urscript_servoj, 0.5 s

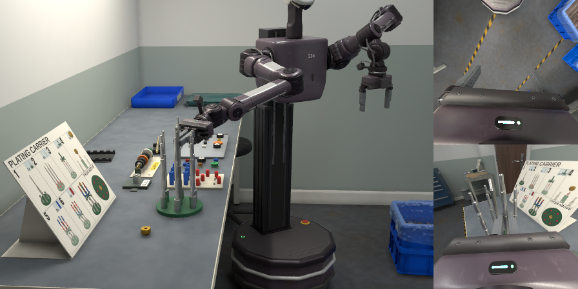R joints 84 -5 103 89 -3 -28 91, 533 -737 207, 54 -82 -20, -84 -55 0, 10. L joints 129 17 -118 90 -75 37 159, 506 77 231, 0 0 -100, 0 100 0, 110. Torso joints 650. Base. Camera 2021 -1296 659, -87 40 -28, 42 91 -1
servoj([1.4641, -0.0896, 1.7946, 1.5563, -0.0600, -0.4878, 1.5805]) # right
rq_move(232) # right
servoj([2.2534, 0.2971, -2.0606, 1.5715, -1.3144, 0.6454, 2.7668]) # left
rq_move(0) # left
set_torso([0.650])
set_base([0.000, 0.000, 0.0000])

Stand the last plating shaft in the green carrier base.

servoj([1.4440, -0.0823, 1.8185, 1.5405, -0.0956, -0.4822, 1.5997]) # right
rq_move(255) # right
set_base([0.000, 0.000, 0.0003])
